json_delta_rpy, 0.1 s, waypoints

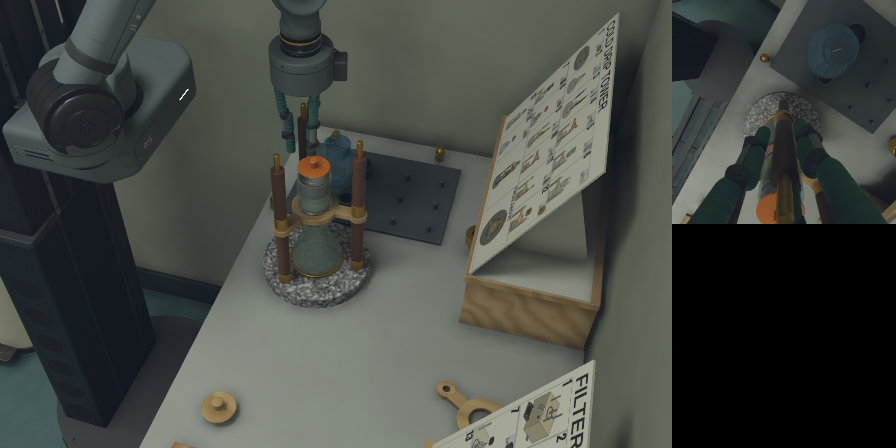R 366 124 990, 0 1 -100, 24 97 1, 32. Camera 726 -842 1852, -21 67 -72, 95 30 0

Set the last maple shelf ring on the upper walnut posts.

{"arm": {"position": {"x": 0.0, "y": 0.0, "z": 15.0}, "rotation": {"roll": -0.7, "pitch": -0.4, "yaw": 0.0}, "grip": 0.36}}
